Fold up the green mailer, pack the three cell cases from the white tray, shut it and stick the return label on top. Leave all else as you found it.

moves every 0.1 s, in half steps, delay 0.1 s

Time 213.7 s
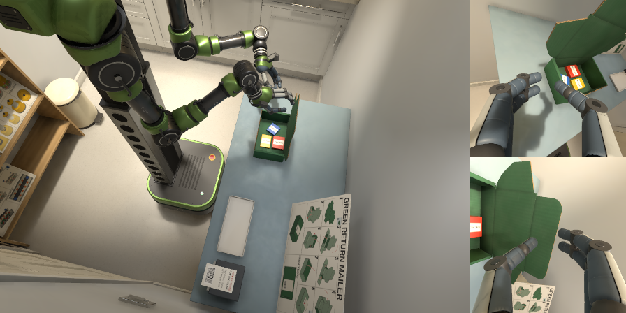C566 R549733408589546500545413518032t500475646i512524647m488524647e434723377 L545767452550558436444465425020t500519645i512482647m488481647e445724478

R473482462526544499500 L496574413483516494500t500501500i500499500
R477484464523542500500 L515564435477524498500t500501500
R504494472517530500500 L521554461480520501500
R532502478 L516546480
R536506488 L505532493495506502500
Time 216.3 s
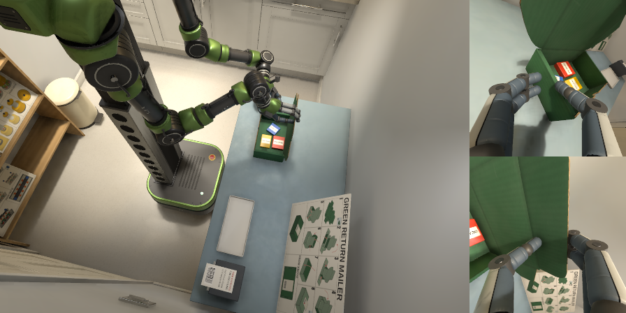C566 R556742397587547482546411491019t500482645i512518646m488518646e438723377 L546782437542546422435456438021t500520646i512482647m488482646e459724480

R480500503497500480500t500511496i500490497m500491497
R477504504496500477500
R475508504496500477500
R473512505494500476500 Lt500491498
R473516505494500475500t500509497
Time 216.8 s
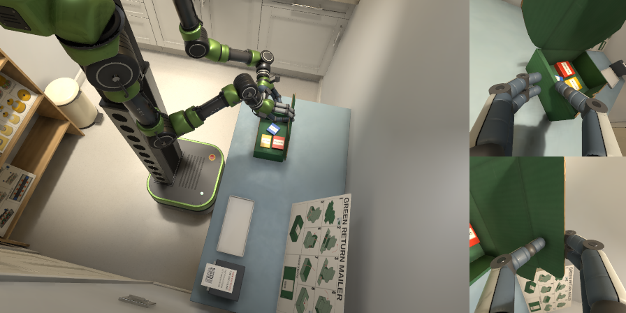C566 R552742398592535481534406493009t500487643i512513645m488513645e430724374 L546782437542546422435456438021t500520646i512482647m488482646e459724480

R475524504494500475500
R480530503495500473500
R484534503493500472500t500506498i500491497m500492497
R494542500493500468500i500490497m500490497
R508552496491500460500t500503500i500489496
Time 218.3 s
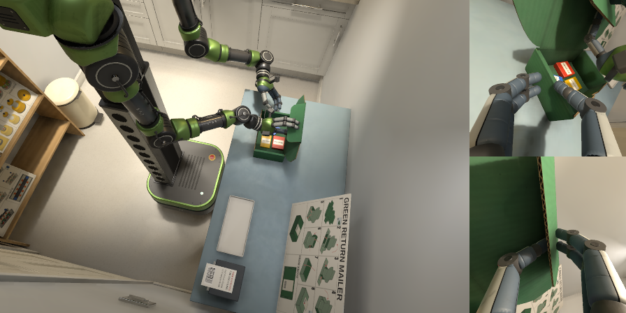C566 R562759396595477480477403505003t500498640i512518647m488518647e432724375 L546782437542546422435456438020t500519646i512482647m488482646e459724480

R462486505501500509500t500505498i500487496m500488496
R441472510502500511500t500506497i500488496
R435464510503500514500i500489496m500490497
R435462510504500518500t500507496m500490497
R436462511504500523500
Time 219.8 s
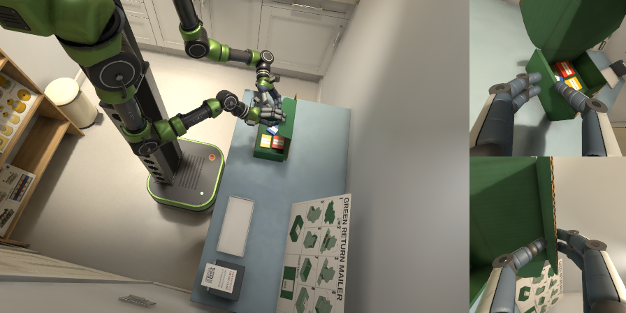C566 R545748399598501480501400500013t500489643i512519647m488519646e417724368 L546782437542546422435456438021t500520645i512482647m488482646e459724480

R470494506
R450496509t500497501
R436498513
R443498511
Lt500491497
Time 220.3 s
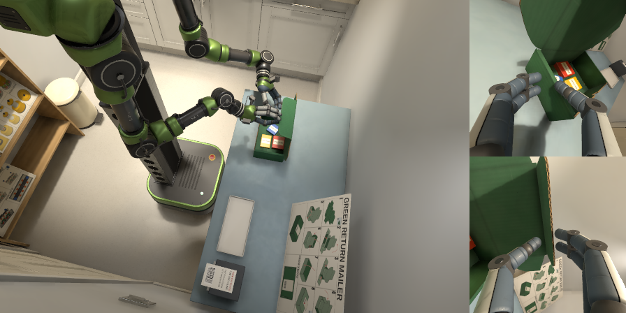C566 R539747401598503480503400500022t500481645i512519647m488519646e413724365 L546782437542546422435456439020t500519646i512482647m488482646e459724480

R484500503
hold
hold
R500500500 Lt500492498
hold
R497498486507502505500 L498502499t500492498
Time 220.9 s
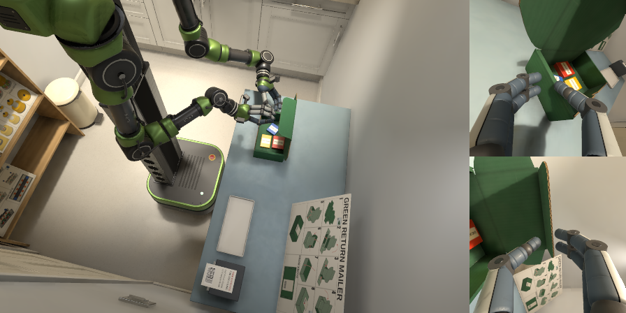C566 R535747402598503480503400500022t500480645i512519647m488519646e411723362 L546782437542546422435456439020t500519645i512482647m488482646e459724480

R491496460519504513500 L498484499
R483494436529506519500 L491462512
R478492421536506524500 L479440535503500499500t500494499
R473490416540506525500 L481430546510504497500t500509501i500492500m500492500
R473488416540506525500 L503436539523510496500t500514502
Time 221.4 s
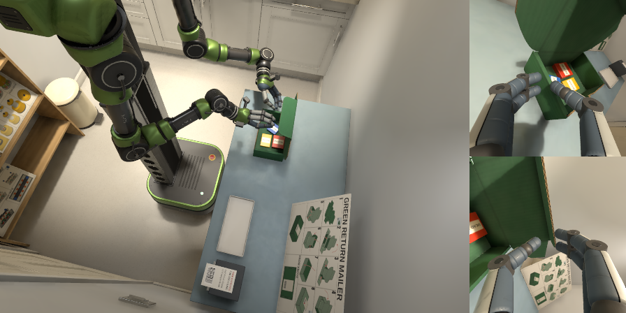C566 R533747394597515478512402487022t500480645i512519647m488519646e406722361 L546777438542548423435456438013t500512644i512482647m488482646e455724480

R473488416539506527500 L533446525534516493500t500514501
R476490414539506527500 L558450517543518492500
R480492416539506527500 L569450515548516492500
R480492416540506525500 L573444516550512491500
R488502428540508525500t500493500i500507500m500507500 L574436519551508489500
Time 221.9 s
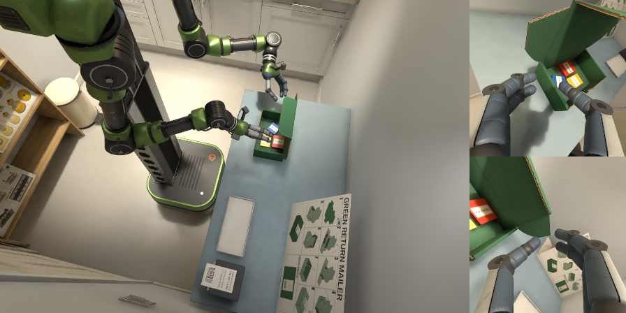C566 R528745377591538482528412461022t500480645i512519647m488519646e398721367 L551766444537562431428473436035t500527645i512474647m488474646e459724480

R503520450540510525500 L573426521552504487500
R521536472538510525500t500494500 L561432518543500488500
R532546484537512526500 L540454513
R539546487537512526500
R539542487539510527500 L506492502505500498500
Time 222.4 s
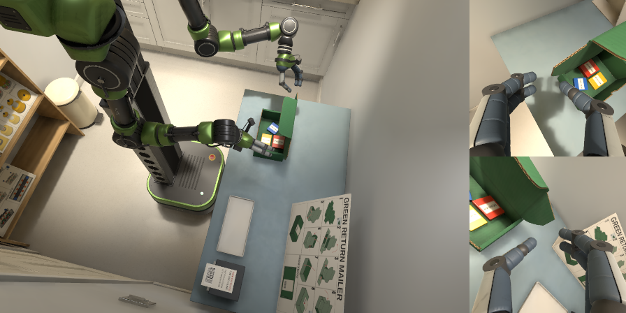C566 R530750367582557489539432438035t500473645i512526647m488526646e407723373 L564755448541578452425498434036t500527645i512474647m488474646e470722480

R537534486539510527500
R536526483540508525500
R537518482540508525500
R536510477540506525500
R538502473540506525500
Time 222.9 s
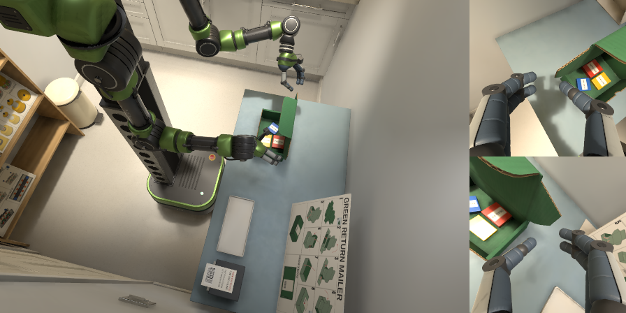C566 R537757365570572501544459420036t500473646i512526647m488526646e423724371 L565754449541578453425501434036t500527645i512474647m488474646e470722480

R534494470540504523500
R534484466540504523500
R532474460543502522500
R525472462535502519500
hold
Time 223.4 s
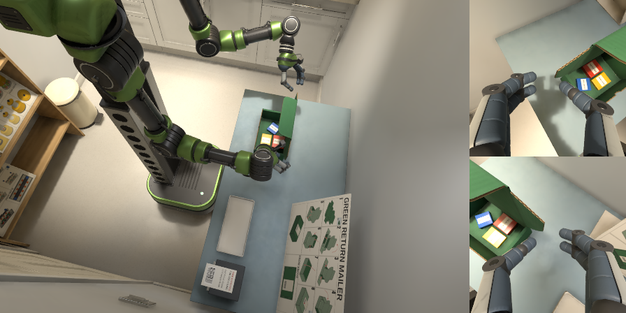C566 R544757359557579521546490412036t500473646i512526647m488526646e441722364 L566754449541578453425500434036t500527645i512474647m488474646e470722480

R504488489511500506500
hold
hold
hold
hold
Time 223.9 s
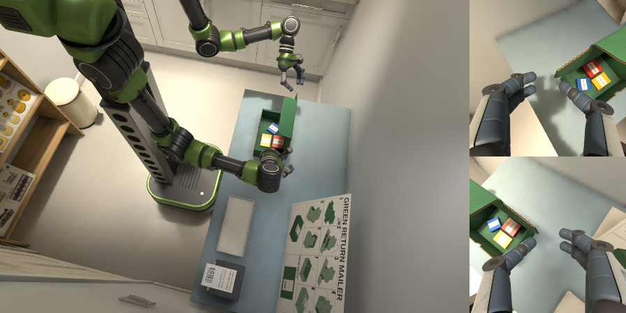C566 R546754356553580529546501411036t500473646i512526647m488526646e446721360 L565754449541578453425501434036t500527645i512474647m488474646e470722480

R511508510 L513508488500506500500
R521516523 L524518475501510503500
R526526539 L522526459501510503500
R522530551 L508530450501508503500
R515532557 L493530444501506503500
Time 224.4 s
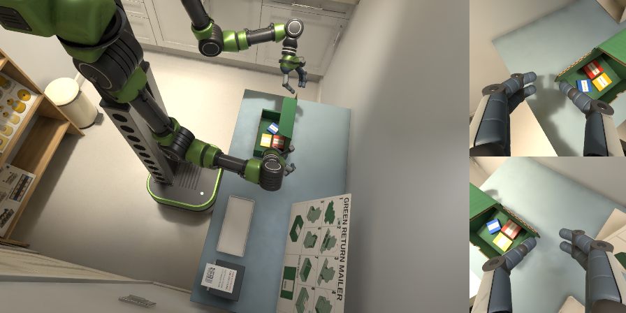C566 R549756359553580529546501411036t500473646i512526647m488526646e448720361 L568756446539579452422500437036t500527645i512474647m488474646e474721480

R508530558501502498500t500504500i500495500m500496500 L485528443499504502500t500497500i500505499m500504500
R498522546502512494500t500505500m500495500 L481522459498492499500t500496500m500505500
R489514530503524491500 L479516475495480496500i500504500
R484508515504532489500t500505499i500496499m500496499 L477510492492468493500i500502500m500502500
R481506510502536488500t500501500i500499500m500499500 L477506498490464492500t500492498i500506499m500506499
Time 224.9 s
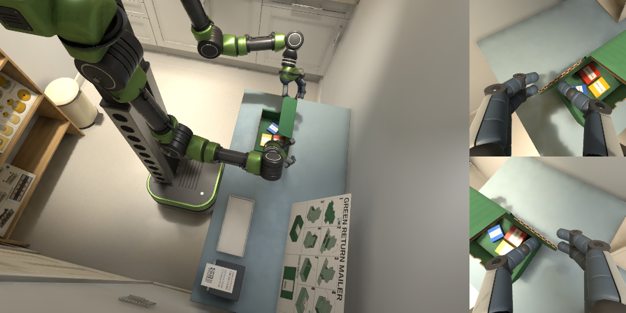C566 R551762369555579526541501409028t500477645i512522647m488522646e445722364 L567762436539579452423499436028t500524645i512478646m488478646e472721478

R481504510501538492500m500499500 L477502498494462493500t500499500i500501500m500502500
R483502513500536494500 L480500497498464495500t500495499i500504499m500505499
R484500513501536498500t500499500m500498500 L480500497499464497500t500503501i500498500m500499500
R484498513501534498500t500501500i500499500m500498500 L481500495499466497500t500502501i500499501m500501500
R486500514500534500500t500504499i500496499m500496499 L479500492500466500500t500499500i500501500m500504499
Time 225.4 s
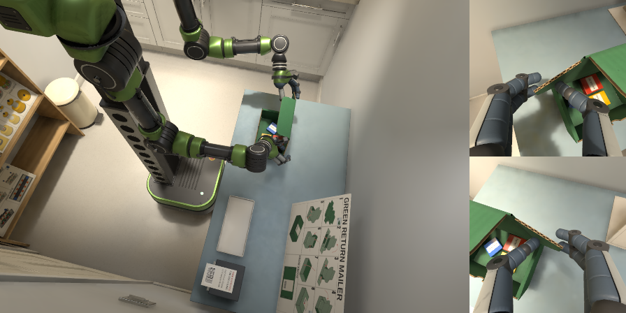C566 R548762370564576512518500402027t500478645i512521647m488523647e432724369 L563762436553576461441500419023t500520644i512482646m488479647e458724478

R486498516501532498500t500507498i500494498m500493498 L479498492500468500500t500494498i500505499m500508498
R486498516501530498500 L480498491500470500500
R485498518501528498500t500507498i500495499m500491497 L478498490500472500500t500493498i500505498m500510497
R485498522498526499500t500513495i500491497m500485495 L478498485501474498500t500486495i500510497m500515495
R485498529500522500500t500520490i500485494m500478492 L475498480501478498500t500479490i500515493m500521491
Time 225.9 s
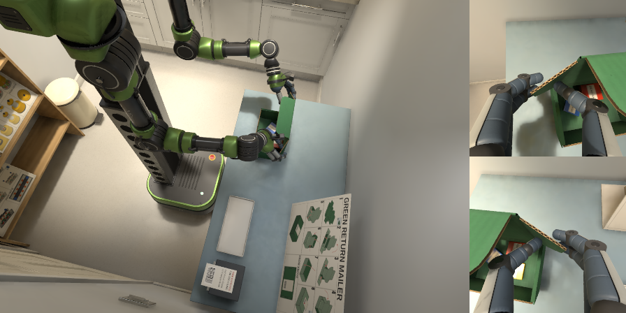C566 R546763373565576498497500400018t500483644i512515645m488522647e423724371 L560763435560576473460500409018t500517644i512485645m488480647e448724479

R488498532500512500500t500519491i500486494m500479492 L475498476499488497500t500482491m500520492
R492498533501502498500t500515493i500489495m500480492 L477498475498500499500t500485493i500511496m500521492
R495498530501494498500t500512495i500490496m500482493 L483498477498506499500t500488495i500509497
R497500525501490498500i500488496 L487500478498510499500i500511496m500516494
R497500520500490500500t500512495i500486495m500486495 L490500481500510500500t500487495i500513495
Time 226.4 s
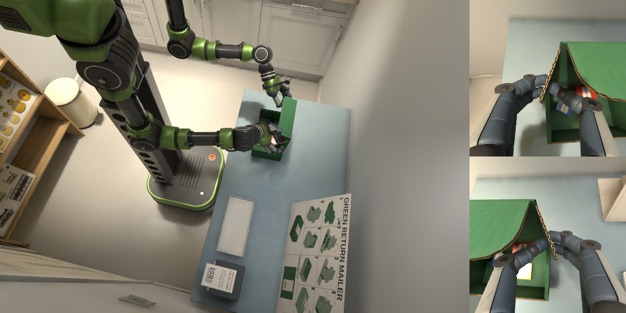C566 R544762378565575493489500401000t500494640i512507642m488510643e419724371 L556762431562575478466500406000t500507640i512494642m488491644e443724480

R496504518499490497500t500513494i500484493 L488504485499510497500t500486494i500515494
R489510517497492486500t500514494i500482492m500489496 L483510489497508486500t500485493i500516493m500511496
R479518516494494475500t500515493i500481491 L476518495494506475500i500517491
R471524515492496465500i500480490 L468524501492504465500i500518491m500510496
R468528512491498460500 L467528503491502460500
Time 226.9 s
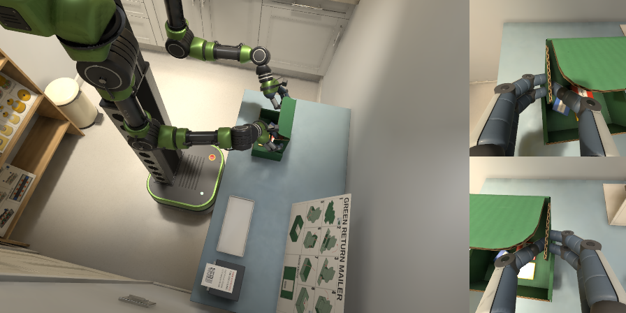C566 R543763381570571495494499400000t500493642i512509644m488507643e416724372 L554763428565571473462501408000t500507642i512491643m488494644e440724481

R471530510490498458500 L469530503490502458500
R475532510489498460500 L473532503492502459500i500520490m500509496
R478534507489498460500t500514492i500478489m500491496 L478534502491502460500
R481536506491498460500 L480536503491502460500
R482538504491498460500 L482538504491502460500
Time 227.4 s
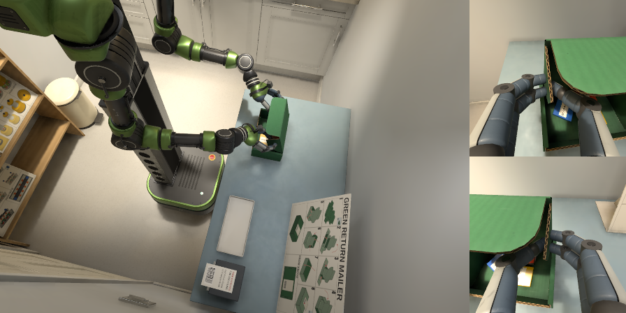C566 R538766383587548491493495400000t500494642i512510643m488507644e404722371 L548766429582548469462505408000t500507642i512491643m488494644e428722484

R484540503489498462500 L483540506493500461500
R485540501489498462500 L485540505493500461500
R487538500488498464500 L487538506493500461500
R490530498491500473500t500514493i500478488m500491496 L492528505496500471500
hold
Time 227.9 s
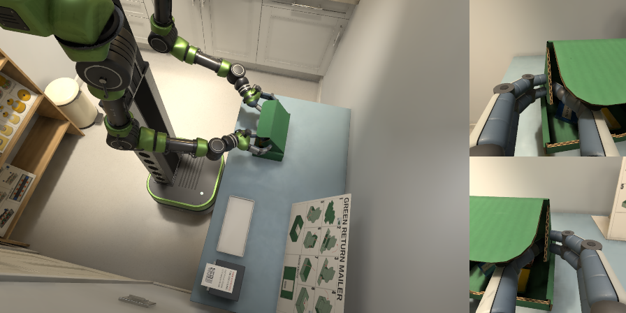C566 R534772383597523490492491401000t500494642i512509643m488508644e401722371 L545772430592523467464509407000t500507642i512492642m488493644e425721485

hold
Lt500486492i500520490m500508496
hold
hold
R500504500500500500500t500511495i500483492m500494498
R497504501t500504498i500494497m500498499
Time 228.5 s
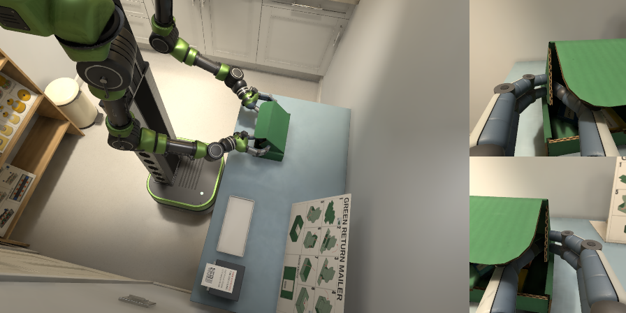C566 R533774383598515489491489401000t500493642i512508642m488507644e401722371 L544774431593515467465511407000t500508642i512493642m488494644e426721484

R496504500502502501500t500499500i500501500m500501500 Lt500485493m500507498
R494504500t500498500i500502500m500502500
R491502501502504501500t500497500i500503500m500503500
R489500502m500503500 Lt500484492i500521489m500508497
R473496503t500498500
